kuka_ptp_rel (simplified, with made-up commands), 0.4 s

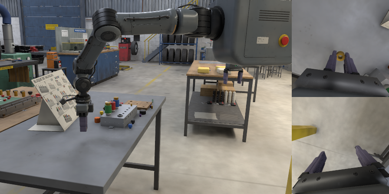R joints 101 43 -116 93 -72 7 139, 518 -289 205, 0 0 -100, 0 100 0, 94. L joints 85 90 -124 81 -52 5 -17, 279 668 63, 1 0 -100, 98 -18 0, 26. Torso joints 536. Base. Camera -891 730 485, 93 -29 -23, -29 -96 2

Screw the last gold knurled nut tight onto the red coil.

R: PTP_REL {A1 -0.04, A2 0.04, A3 0.01, A4 0.14, A5 0.02, A6 -0.04, A7 0.10}
L: PTP_REL {A1 2.06, A2 -5.31, A3 8.26, A4 3.51, A5 -10.01, A6 -3.15, A7 48.37}
L: GRIP(15.8)
